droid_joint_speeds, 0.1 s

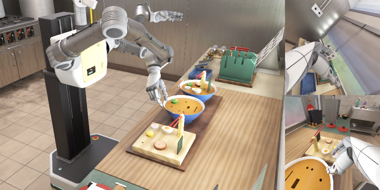R joints 121 31 -116 99 -88 86 5, 592 -87 140, 48 1 -88, -3 -100 -3, 29, tips 13 18 134, 16 80 136, 7 47 80, -11 44 71. L joints 4 60 71 141 -132 97 -70, 403 521 417, 99 -11 -10, -11 -99 -2, 104, tips 9 10 133, 25 -112 135, 6 -113 135, -11 -113 131. Torso joints 561. Base. Camera 1031 -1149 762, -41 79 -46, 89 46 0

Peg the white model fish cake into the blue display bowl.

[0.03, 0.36, -0.09, 0.60, -0.62, -0.38, -0.06, 0.72, 0.000, -0.012, -0.005, 0.005, -0.022, -0.005, 0.000, 0.000, 0.000, 0.000, 0.000, 0.000, 0.00, 0.00, 0.00, 0.00, 0.00, 0.00, 0.00, 0.00, 0.000, 0.000, 0.000, 0.000, 0.000, 0.000, 0.000, 0.000, 0.000, 0.000, 0.000, 0.000, 0.000, 0.000, 0.000, 0.00]
